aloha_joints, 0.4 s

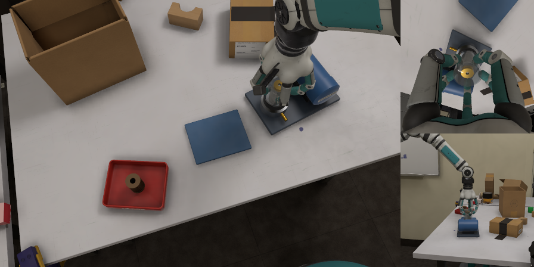R joints 0 59 75 0 45 25, 699 0 110, 0 0 -100, 91 -43 0, 50, tips 0 -32 146, 31 -10 146, 20 27 146, -20 27 146, -31 -9 146. Torso joints 746. Camera 386 280 791, 38 -10 -92, -39 -92 -6
[0.000, 1.035, 1.316, 0.000, 0.792, 0.439, 0.32, 0.000, -0.032, 0.146, 0.031, -0.010, 0.146, 0.020, 0.027, 0.146, -0.020, 0.027, 0.146, -0.031, -0.009, 0.146, 0.746]

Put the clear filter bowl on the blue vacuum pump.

[-0.001, 1.034, 1.319, -0.001, 0.787, 1.320, 0.22, 0.000, -0.014, 0.138, 0.005, -0.002, 0.133, 0.003, 0.006, 0.133, -0.004, 0.004, 0.134, -0.005, -0.001, 0.132, 0.746]
